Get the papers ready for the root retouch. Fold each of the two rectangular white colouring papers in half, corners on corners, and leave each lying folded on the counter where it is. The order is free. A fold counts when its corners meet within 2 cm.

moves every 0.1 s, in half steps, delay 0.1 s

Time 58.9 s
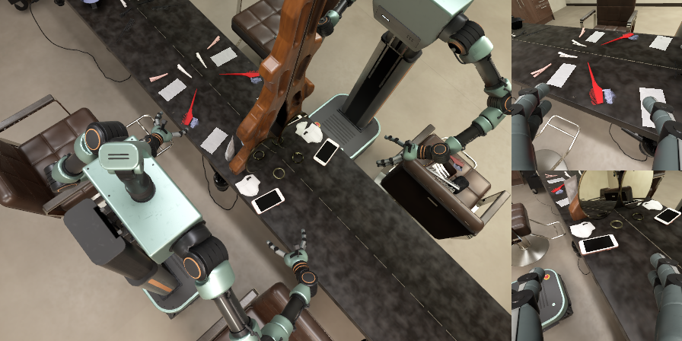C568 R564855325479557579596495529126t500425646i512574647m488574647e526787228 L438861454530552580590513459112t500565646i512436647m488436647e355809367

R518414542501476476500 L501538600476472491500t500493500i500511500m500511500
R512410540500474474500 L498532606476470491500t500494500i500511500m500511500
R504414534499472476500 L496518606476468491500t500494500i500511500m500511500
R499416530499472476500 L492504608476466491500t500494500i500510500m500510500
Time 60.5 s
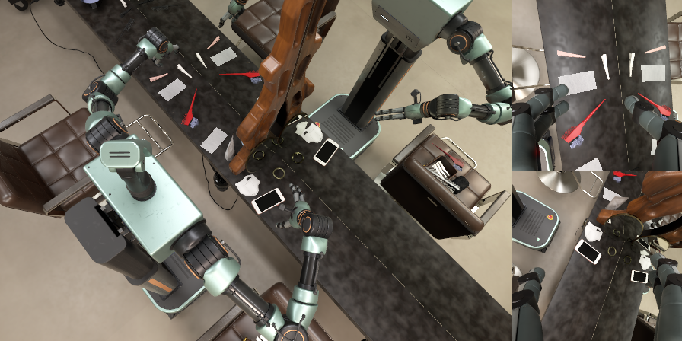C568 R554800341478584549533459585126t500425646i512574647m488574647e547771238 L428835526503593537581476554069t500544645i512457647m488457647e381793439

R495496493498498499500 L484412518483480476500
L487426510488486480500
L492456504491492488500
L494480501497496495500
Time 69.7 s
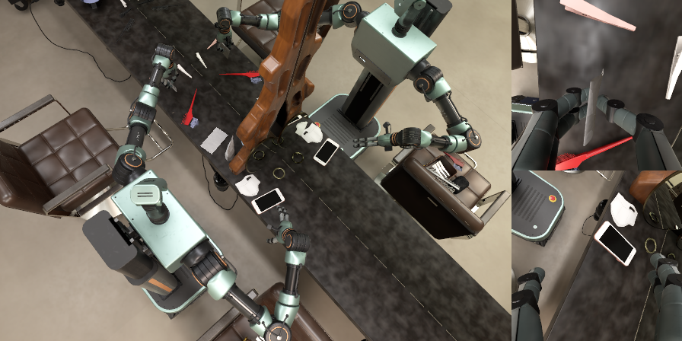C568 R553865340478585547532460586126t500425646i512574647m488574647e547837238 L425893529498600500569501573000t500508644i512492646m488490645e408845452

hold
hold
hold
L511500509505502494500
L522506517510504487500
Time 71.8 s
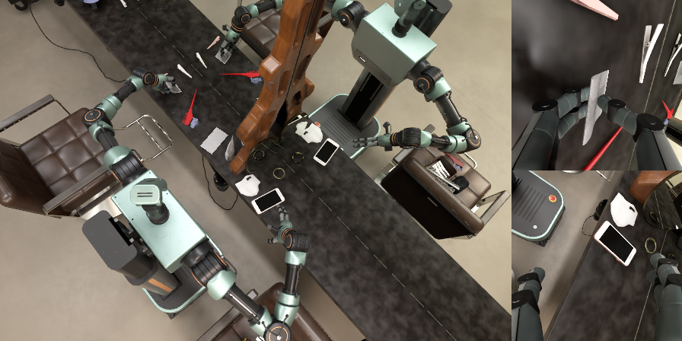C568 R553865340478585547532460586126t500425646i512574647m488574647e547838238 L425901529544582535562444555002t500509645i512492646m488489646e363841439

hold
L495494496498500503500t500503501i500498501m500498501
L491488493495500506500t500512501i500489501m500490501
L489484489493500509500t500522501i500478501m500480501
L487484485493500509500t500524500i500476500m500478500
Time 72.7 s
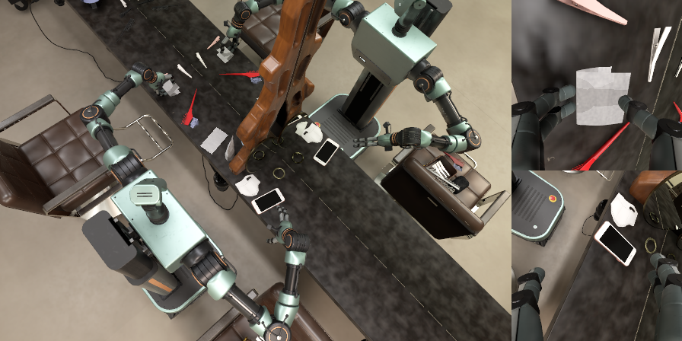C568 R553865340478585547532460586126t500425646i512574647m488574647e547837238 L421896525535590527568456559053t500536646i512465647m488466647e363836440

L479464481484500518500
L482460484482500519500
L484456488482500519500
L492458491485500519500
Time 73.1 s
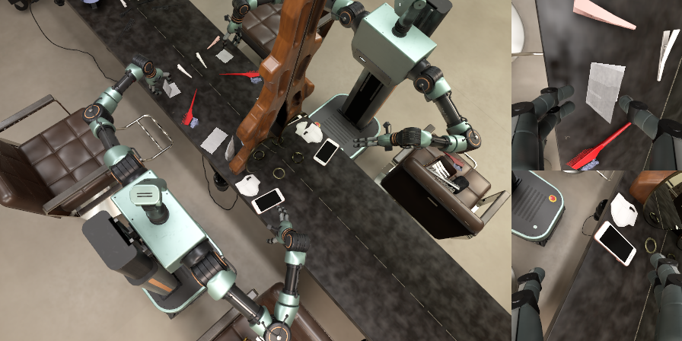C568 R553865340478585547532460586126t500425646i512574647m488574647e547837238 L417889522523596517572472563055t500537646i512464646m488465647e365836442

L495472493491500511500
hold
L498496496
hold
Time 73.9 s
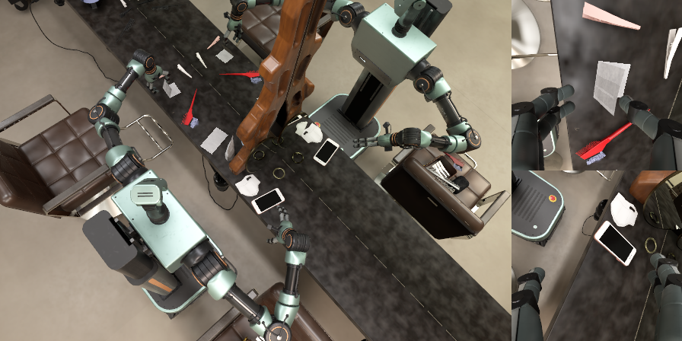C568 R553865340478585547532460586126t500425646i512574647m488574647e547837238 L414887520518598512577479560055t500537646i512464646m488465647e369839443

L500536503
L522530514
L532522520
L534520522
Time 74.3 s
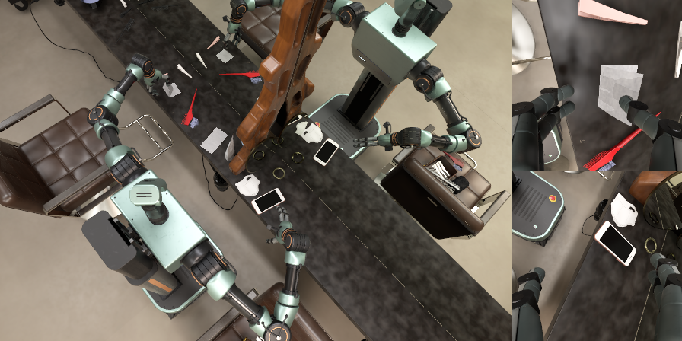C568 R553865340478585547532460586126t500425646i512574647m488574647e547837238 L415894522521597512580476555055t500537646i512464646m488465647e369841442

L531526519499500504500
L525530517496500512500
L523534516491500518500
L520528510486500527500
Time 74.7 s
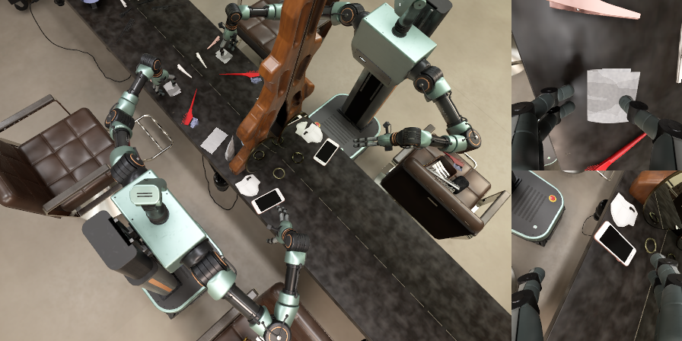C568 R553865340478585547532460586126t500425646i512574647m488574647e547837238 L420900526517598509581481556055t500537646i512464646m488465647e383850445

L515518507482500532500
L509510502487500523500
L504506498
L497504498500500503500
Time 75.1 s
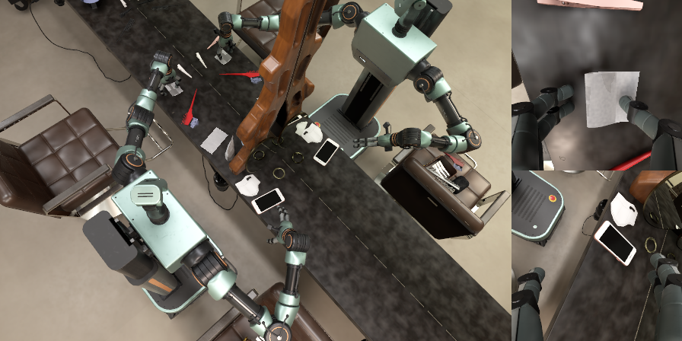C568 R553865340478585547532460586126t500425646i512574647m488574647e547837238 L423903527500600499583500556055t500537645i512464646m488464647e404849450

hold
hold
L496502499495500506500
L497502500492500514500
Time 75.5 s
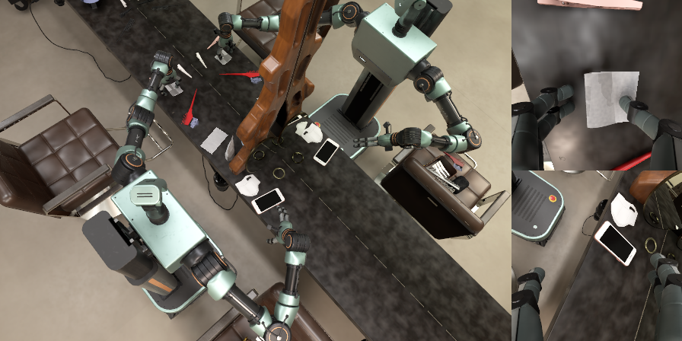C568 R553865340478585547532460586126t500425646i512574647m488574647e547837238 L423903527499600499583501556055t500537645i512464646m488465647e405849450

L498502499
hold
hold
L494506498499498502500
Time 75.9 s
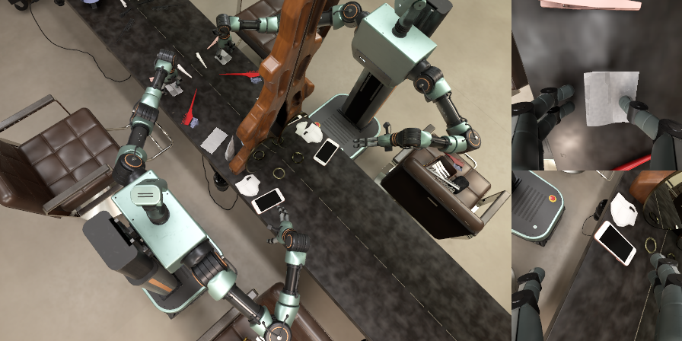C568 R553865340478585548532460586126t500425646i512574647m488574647e547838238 L424902527494600496583507556055t500536645i512464646m488465647e410846452

hold
Lt500500501
L495506496499500502500i500510500m500509500
Li500515501m500516500
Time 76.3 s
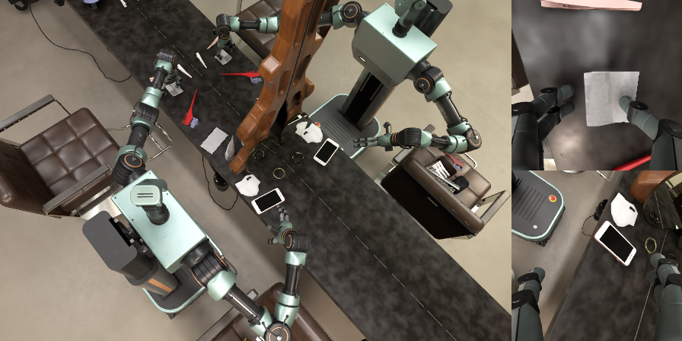C568 R553865340478585548532460586126t500425646i512574647m488574647e547837238 L424902528494600496582507556054t500536645i512464646m488465647e411845452

Li500515501m500516500
Li500511500
hold
hold
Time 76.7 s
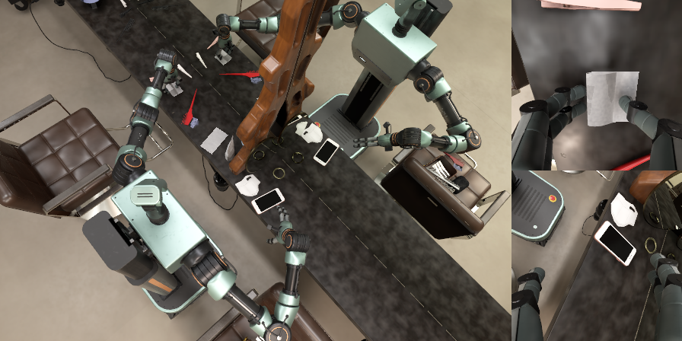C568 R553865340478585547532460586126t500425646i512574647m488574647e547837238 L424902527494600496583507556039t500537646i512480647m488481647e410845452

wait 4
Li500509500m500509500
hold
hold
hold
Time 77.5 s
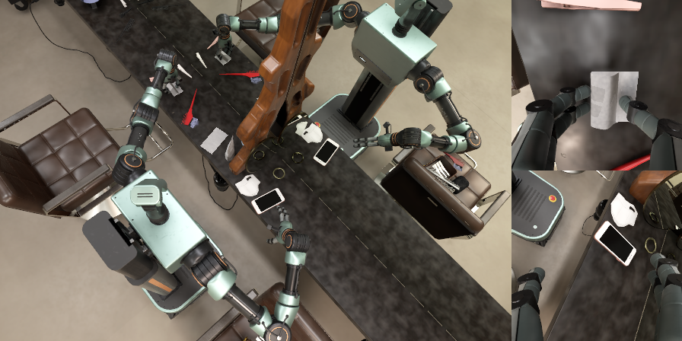C568 R553865340478585548532460586126t500425646i512574647m488574647e547837238 L424902527494600496583507556032t500537646i512487647m488487647e410845452

hold
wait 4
L494506498t500493500i500480500m500479500
L494504498t500498500i500475500m500474500
hold
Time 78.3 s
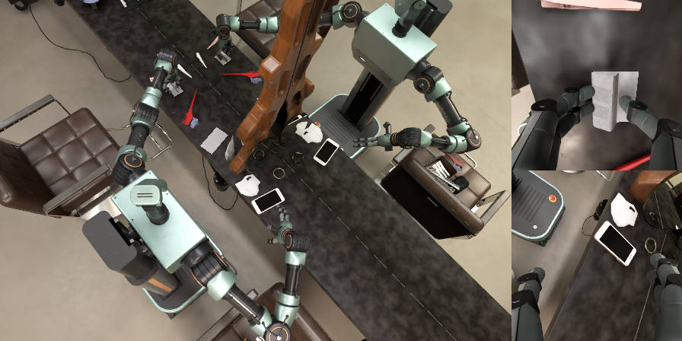C568 R553865340478585548532460586126t500425646i512574647m488574647e547837238 L424902527494600496583507556029t500537646i512490647m488490647e410845452

L495502496i500488499
L495496496t500501499
L495486496t500501500
L496466499504498495500t500502500
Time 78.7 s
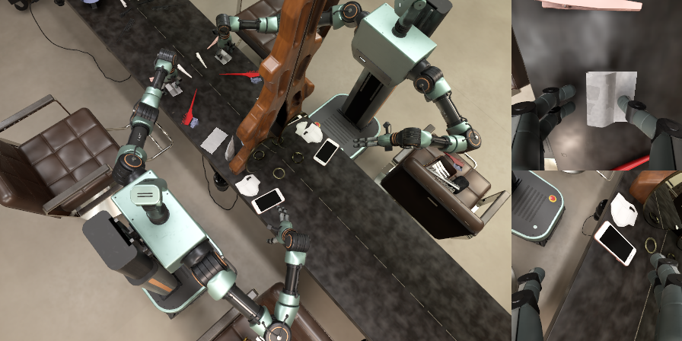C568 R553865340478585547532460586126t500425646i512574647m488574647e547837238 L423902527493600496583508556052t500535646i512466647m488465647e411845452

L498450499508498486500
L498444499511500483500
L501448498511500483500
L503468500507500488500
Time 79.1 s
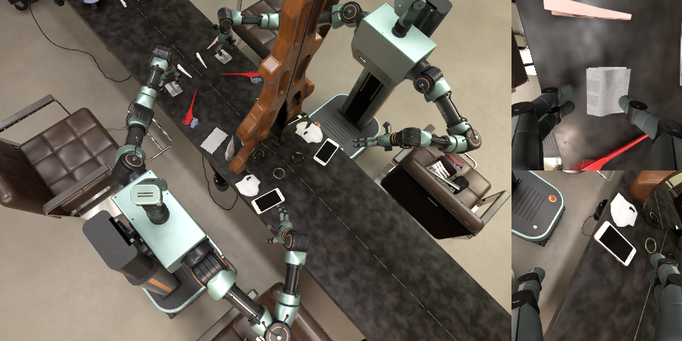C568 R553865340478585547532460586126t500425646i512574647m488574647e547837238 L423894528501600500582499557054t500536645i512465647m488465647e403847451

hold
hold
L498500499500500500500
hold
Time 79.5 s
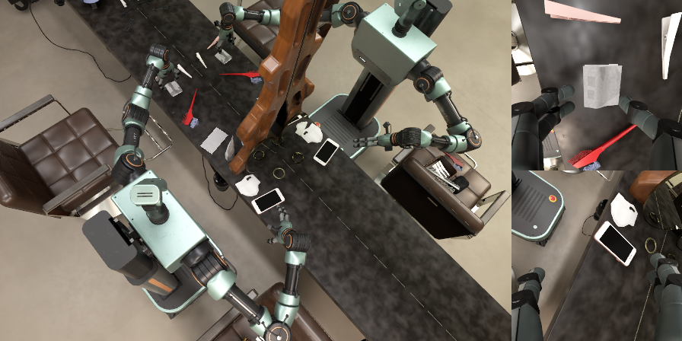C568 R553865340478585547532460586126t500425646i512574647m488574647e547837238 L424890528506600504582493556054t500536645i512465647m488465647e399847451

L498498499
R498492496e500490497 L500490497e504494501
R498480496e500478497 L500480497e503482500
R498468496e500468500 L498466499e503468500
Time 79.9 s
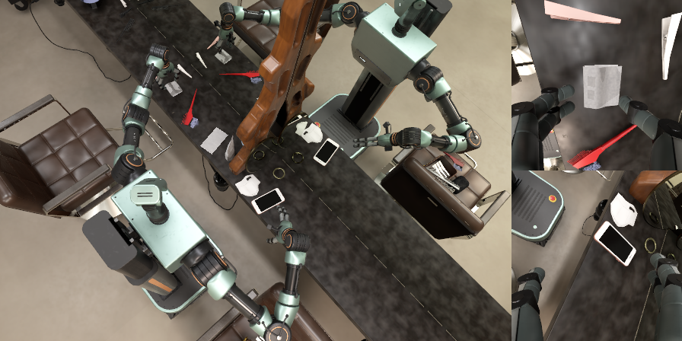C568 R553865340478585547532460586126t500425646i512574647m488574647e547837238 L424890528506600503582493556054t500536645i512465647m488465647e400847451

R500456497e500464503 L498456499e504458501
R500446497e502460504 L500446497e503454502
R500444497e502460504 L500442497e503452502
R498450496e500460503 L498446499e503454502
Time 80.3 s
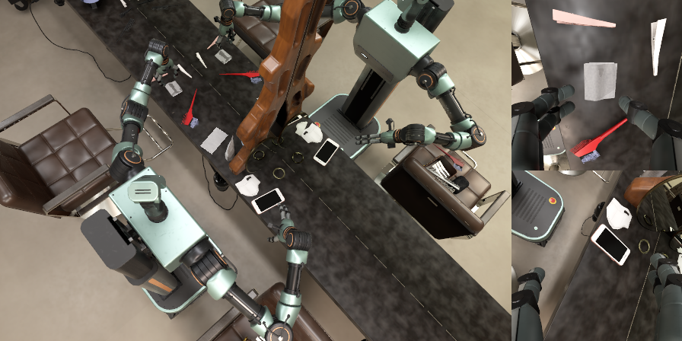C568 R553856340478585548532460586126t500425646i512574647m488574647e548828238 L424881528506600504582493556054t500536645i512465647m488465647e400839451

R497460498e499464502 L498458499e503460500
R497458498e499464502 L500458497e503460500
R500456497e500462503 L500456497e503458500
R500454497e499460502 L500454497e503456500
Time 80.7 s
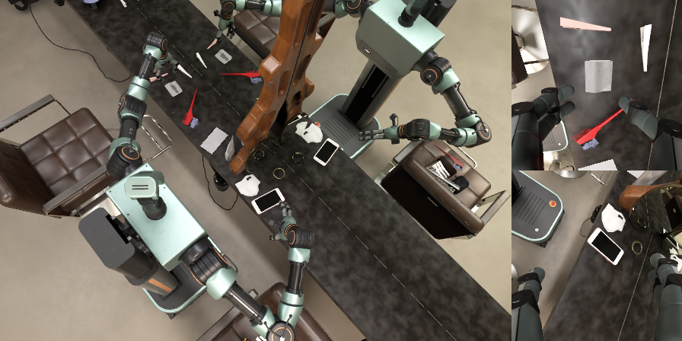C568 R553847340478585547532460586126t500425646i512574647m488574647e548820238 L424872528506600504582493556054t500536645i512465647m488465647e400830451

R500456497e499458502 L498454499e503456500
R498454496e499460502 L498454499e503456500
R498456496e500460500 L500454497e504458501
R498460496e499462502 L500458497e503460500
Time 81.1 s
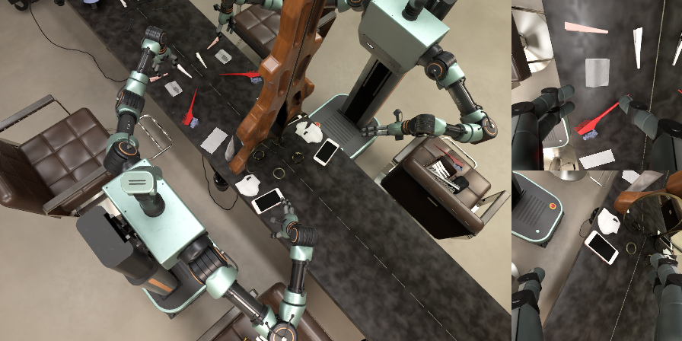C568 R553838340478585547532460586126t500425646i512574647m488574647e548811238 L424862528506600504582493556054t500536645i512465647m488465647e400821451

R500460497e499462502 L500458497e503458500
R500456497e499460502 L498456499e503456500
R498458496e500458500 L498458499e503456500
R497470498e497462498 L498470496e503464500
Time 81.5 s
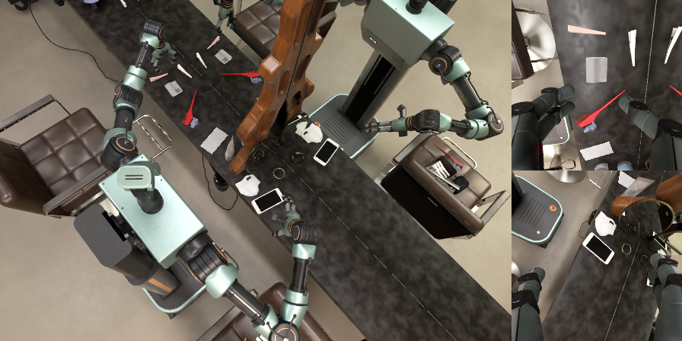C568 R553829340478585548532460586126t500425646i512574647m488574647e548802238 L424854528506600504582493556054t500536645i512465647m488465647e400812451

R498484496e497480500 L498484496
hold
R500498497
hold
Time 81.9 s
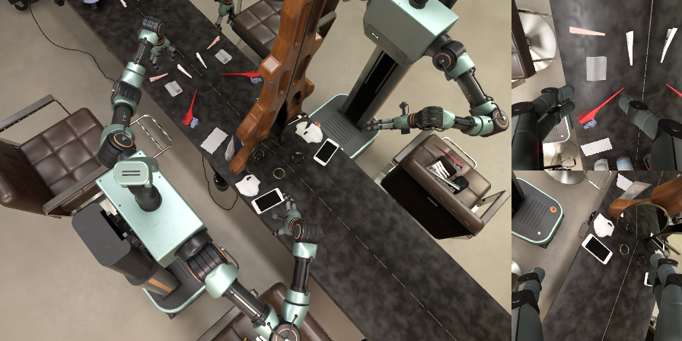C568 R553825340478585547531460586126t500425646i512574647m488574647e547796238 L424850528506600504582493556054t500536645i512465647m488465647e399807451

hold
L502498497502506501500t500501500i500499500m500499500
L519508489503540505500t500508500i500492500m500492500
L538520481505578509500
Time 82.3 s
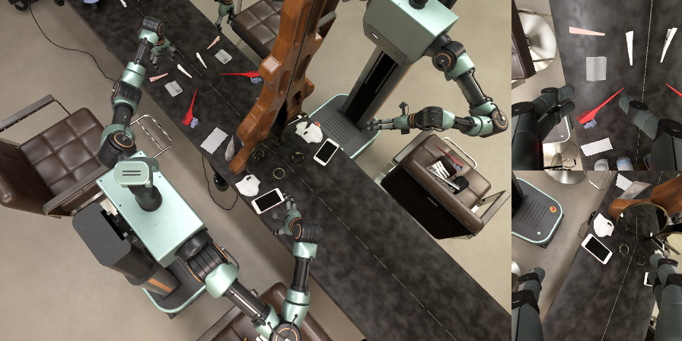C568 R553825340478585547532460586126t500425646i512574647m488574647e547797238 L424850528505600504583493555055t500537645i512465647m488464647e399807451

L547524476506598512500t500506500
L549526473506606512500
L547528469504604511500
L546528467504606511500
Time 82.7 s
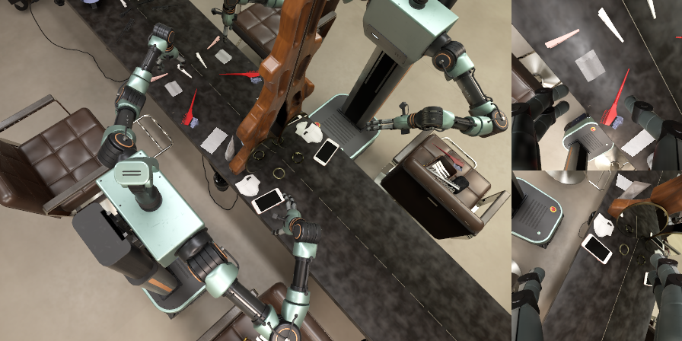C568 R553825340478585547532460586126t500425646i512574647m488574647e547797238 L433855524501600506600500496069t500544646i512457647m488457647e403813448

L546528467504604511500
L547528466503604512500
L545526462503604512500
L544526461501606511500
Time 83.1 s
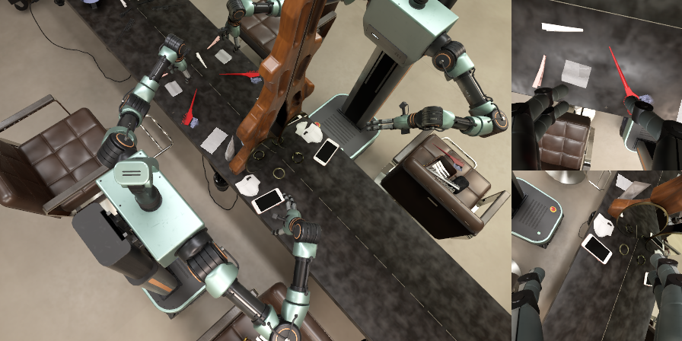C568 R553825340478585547532460586126t500425646i512574647m488574647e547797238 L442861518498600509571508430070t500544646i512457647m488457647e406820444

L541526461501602511500
L543526458500604513500
L542526457500604513500
L541526454500604513500
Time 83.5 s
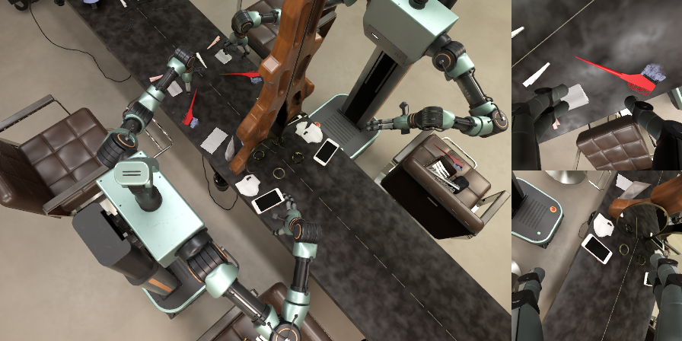C568 R553825340478585547532460586126t500425646i512574647m488574647e547797238 L452867510497599513504513401070t500544646i512457647m488457647e409827439

L540524452503604512500
L538522451503604512500
L535522452502602514500
L535522449502604514500
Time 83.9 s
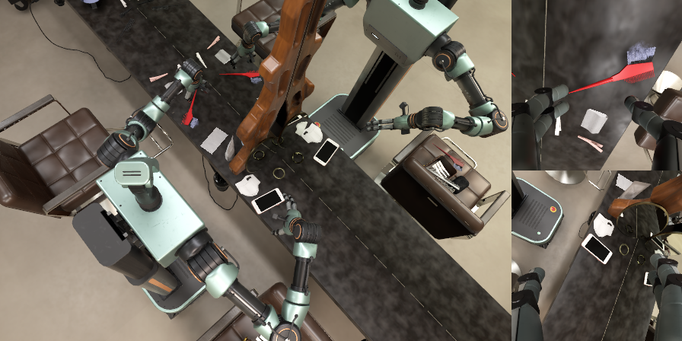C568 R553825340478585547532460586126t500425646i512574647m488574647e547797238 L460873500498599516435511424070t500544646i512457647m488457647e411834433

L535520449502604514500
L532520446503604512500
L532518446505606514500
L530516445506604515500
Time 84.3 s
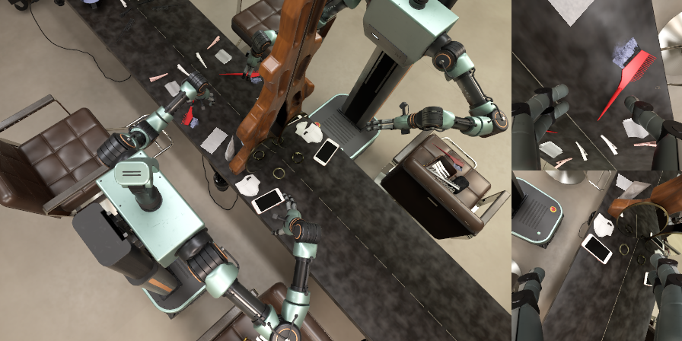C568 R553825340478585547532460586126t500425646i512574647m488574647e547797238 L468877490501598518401503488070t500544646i512457647m488457647e413841425

L529514444506604515500
L527514443506604515500
L525512446509602515500
L523510444512602514500
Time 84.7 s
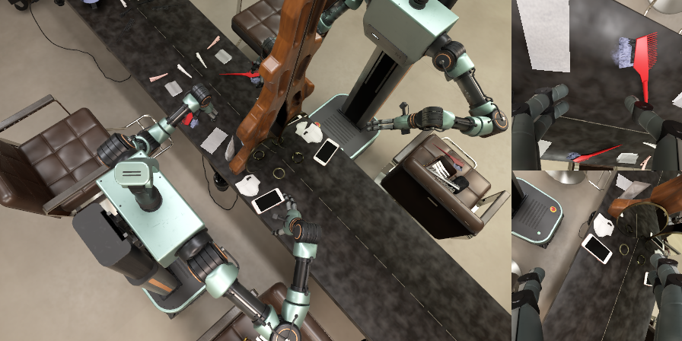C568 R553825340478585547532460586126t500425646i512574647m488574647e547797238 L474881479505598520419492558070t500544646i512457647m488457647e414846416

L519508444512602514500
L517508442510604516500
L515506446513602515500
L514504447516600515500
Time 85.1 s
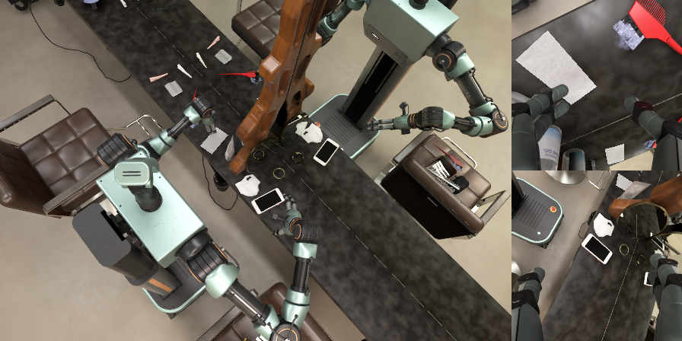C568 R553825340478585547532460586126t500425646i512574647m488574647e547797238 L479883467511597523481480596070t500544646i512457647m488457647e415851405

L512502449518596516500
L509502453516586515500
L503500470510556510500
hold
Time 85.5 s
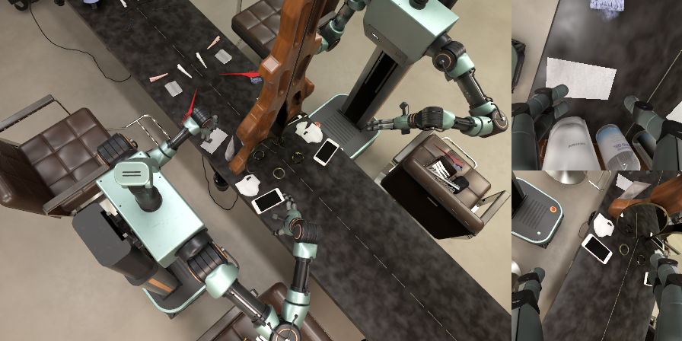C568 R553825340478585547532460586126t500425646i512574647m488574647e547797238 L482884456516596525547471583070t500544646i512457647m488457647e415855394

L499498502500504500500
L499500502
hold
L498502499499500502500
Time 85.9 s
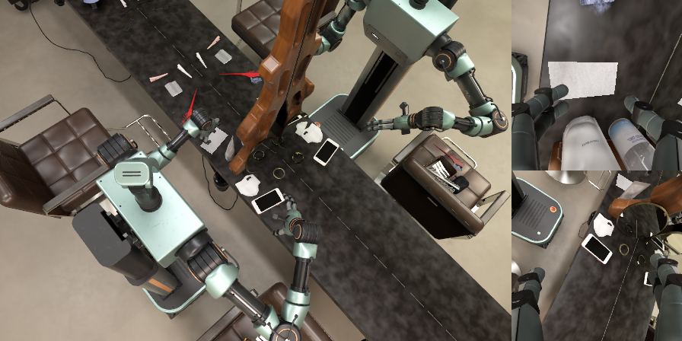C568 R553825340478585547532460586126t500425646i512574647m488574647e547797238 L482884455517595524555470578070t500544646i512457647m488457647e415855393

L502520504488500509500
L504542511478500516500
L505556514470498519500
L503558510468498521500
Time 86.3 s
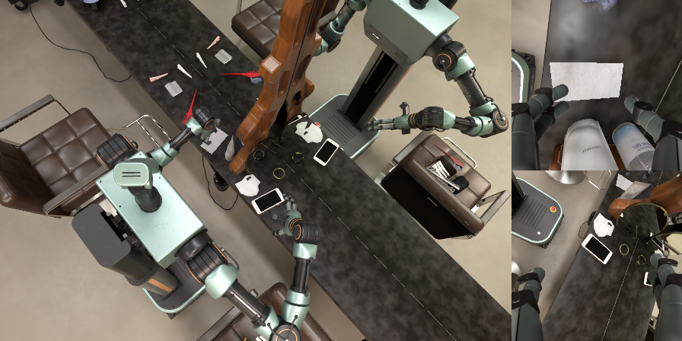C568 R553825340478585548532460586126t500425646i512574647m488574647e547797238 L483888456511598517557480580070t500544646i512457647m488457647e418854396

L501554506476500517500
L499550502487500510500
L498540499495500503500
L498528499497500500500
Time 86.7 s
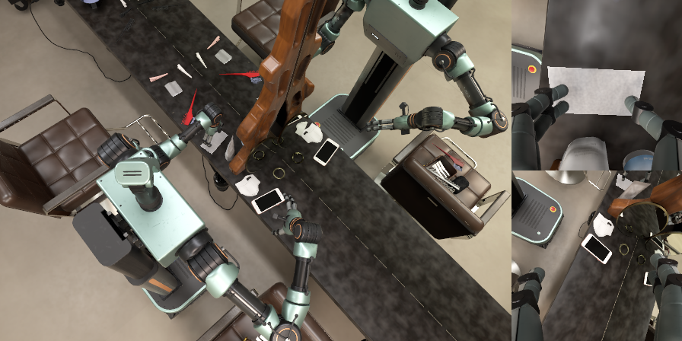C568 R553825340478585547532460586126t500425646i512574647m488574647e547797238 L483900457499600500557500582070t500544646i512457647m488457647e425850403

L498516499
hold
Lm500501500
hold
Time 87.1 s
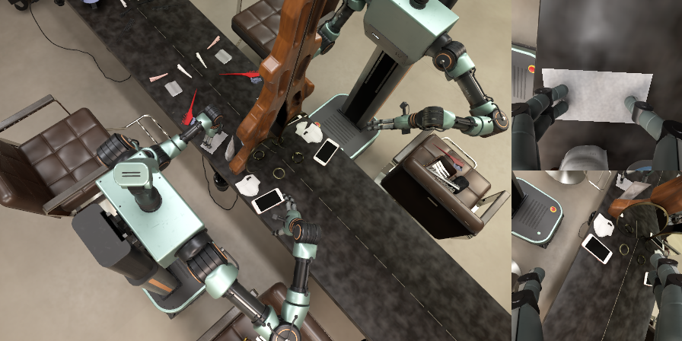C568 R553825340478585548531460586126t500425646i512574647m488574647e547797238 L483903457499600499557501582070t500544645i512457646m488456647e426850404

Lt500496500i500504500m500504500
Lt500488500i500512500m500512500
hold
Lt500488500i500512500m500512500
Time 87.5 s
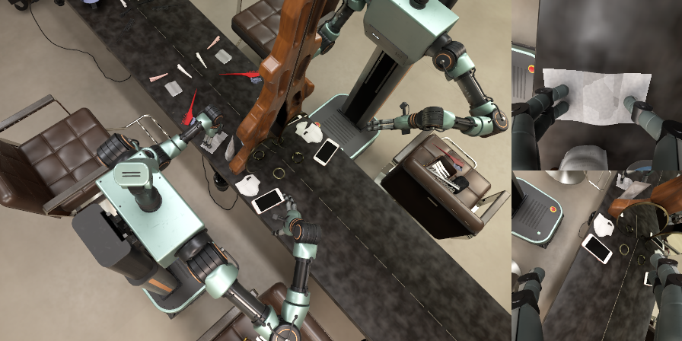C568 R553825340478585548532460586126t500425646i512574647m488574647e547797238 L483903457499600499557501582065t500541645i512460646m488459646e426850404

L496502499t500488500i500512500m500512500
L494490498t500488500i500512500m500512500
L494476498t500488500i500512500m500512500
L497464500t500488500i500512500m500512500
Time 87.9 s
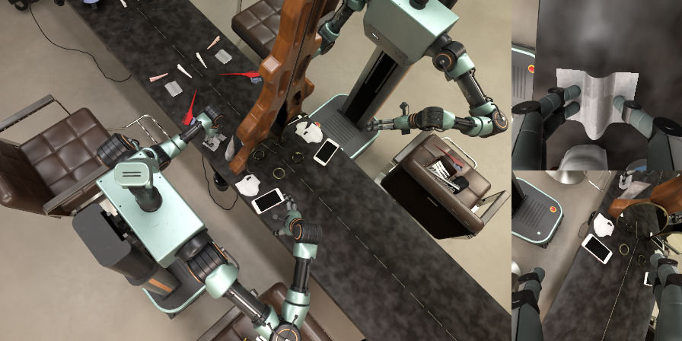C568 R553825340478585548532460586126t500425646i512574647m488574647e547797238 L483903457499600499557501582036t500527645i512474647m488473647e426850404

L497462500t500492500i500508500
L498466499t500496499i500503499m500503499
L498474499t500493497i500506498m500505498
L498480499t500491497i500507498m500507498
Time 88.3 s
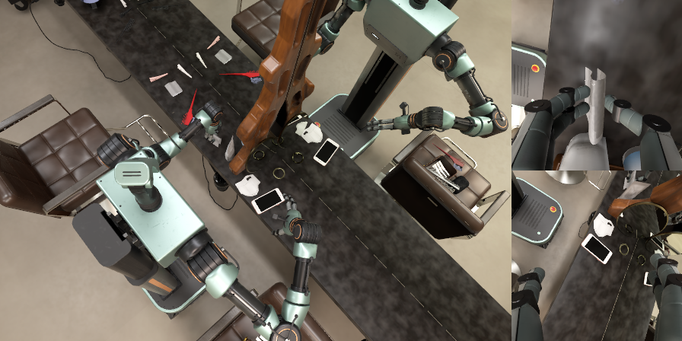C568 R553825340478585548532460586126t500425646i512574647m488574647e547797238 L483896457499600499557501582015t500516645i512485646m488484646e426850404

L499486502
L497490500m500504499
L497492500t500497499i500503499m500503499
Lm500502500
